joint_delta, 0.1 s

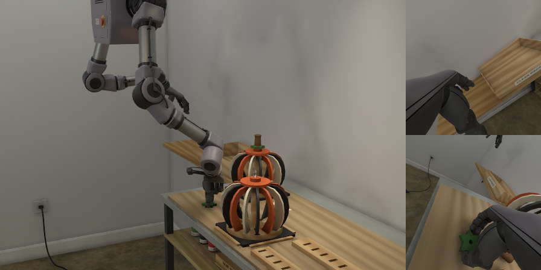R joints -17 24 70 75 -51 -99, 211 -358 30, 0 0 -100, 50 87 0, 47, tips 15 16 124, 23 78 125, 5 78 125, -11 40 66, -27 38 60. L joints -20 14 117 8 -59 7, 372 324 259, 0 0 -100, -100 0 0, 96, tips 15 12 123, 26 -105 124, 5 -106 125, -16 -106 122, -40 -102 103. Torso joints 789. Base. Camera -622 -2018 697, 43 88 -21, 90 -44 0

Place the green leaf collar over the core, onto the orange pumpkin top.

R505499491501500495501t500499501i500499500m500500500r500499499l500500500 B500500500
